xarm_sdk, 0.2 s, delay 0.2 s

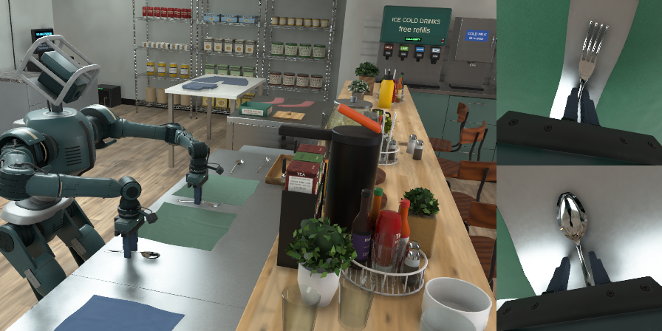R 462 -260 12, -1 0 -100, 7 -100 0, 34. L 505 182 14, 0 1 -100, 3 -100 -1, 7. Base. Camera 1153 -1411 749, -26 91 -32, 96 29 4
right.set_servo_cartesian([462.3, -259.6, 12.1, 179.8, 0.3, 4.0])
right.set_gripper_position(265)
left.set_servo_cartesian([505.2, 182.1, 14.4, -179.3, 0.3, 2.0])
left.set_gripper_position(51)
base.move(0.0, 0.0, 0.0)

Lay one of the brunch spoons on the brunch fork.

right.set_servo_cartesian([461.4, -259.7, 14.1, 179.8, 0.4, 4.0])
right.set_gripper_position(8)
left.set_servo_cartesian([505.3, 181.8, 14.4, -179.2, 0.2, 2.0])
left.set_gripper_position(3)
base.move(-0.1, 0.1, 0.0)
